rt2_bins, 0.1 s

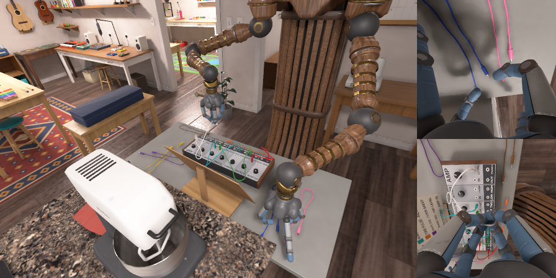R 484 -325 216, 1 0 -100, -69 72 0, 0, tips 0 -7 176, 12 -3 177, 4 9 177, -9 3 177. L 806 207 58, 0 0 -100, -57 82 0, 44, tips 0 32 163, 146 0 157, 0 -32 163, -146 0 157. Base. Camera 1343 326 879, -62 -51 -59, -58 81 -9

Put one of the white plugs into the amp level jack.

0 132 108 134 128 128 125 255 128 130 125 125 128 123 128 125 123 131 128 123 127 128 128 128 128 128 197 128 128 128 128 128 128 128 128 128 128 128 128 128 128 128
